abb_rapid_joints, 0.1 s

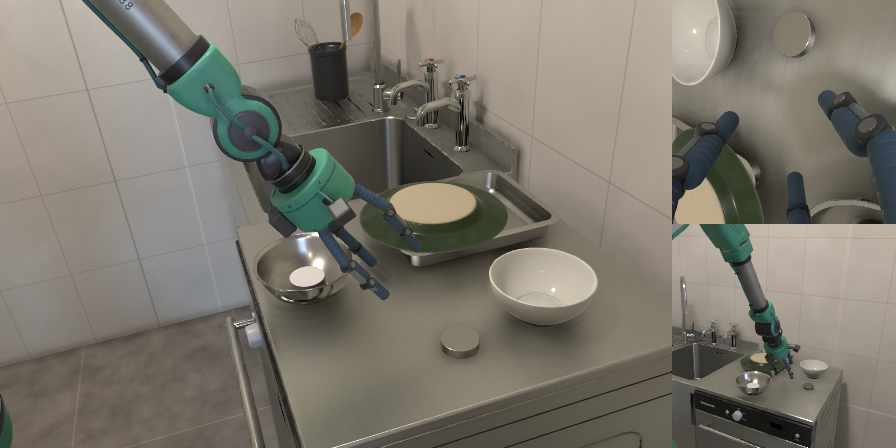R joints 20 11 33 103 -8 -1 -142, 743 -258 1026, 54 -19 -82, -68 -67 -29, 82. Torso joints 182. Camera 368 -889 1519, 37 79 -49, 88 -47 -9
MoveAbsJ [20.0,10.5,33.1,103.2,-8.1,-1.4,-141.9], vmax, fine, tool0;
g_MoveTo 82.2;
Set_torso [181.8];

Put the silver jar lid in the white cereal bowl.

MoveAbsJ [23.1,16.4,28.6,101.1,-9.8,-1.3,-140.3], vmax, fine, tool0;
